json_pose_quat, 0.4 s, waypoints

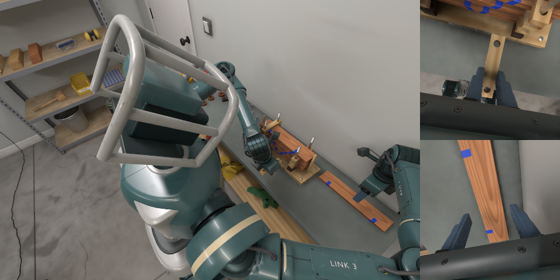R 545 -297 71, 0 0 -100, 100 0 0, 66. L 355 -34 73, 35 0 -94, 2 -100 1, 21. Base. Camera 6 -294 750, 27 59 -76, 84 -53 -11
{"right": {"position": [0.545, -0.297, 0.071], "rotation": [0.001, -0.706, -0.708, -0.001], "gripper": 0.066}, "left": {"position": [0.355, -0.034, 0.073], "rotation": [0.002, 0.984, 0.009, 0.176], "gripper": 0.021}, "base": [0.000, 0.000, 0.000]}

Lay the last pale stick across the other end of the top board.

{"right": {"position": [0.545, -0.296, 0.071]}, "left": {"position": [0.360, -0.038, 0.187], "gripper": 0.000}}
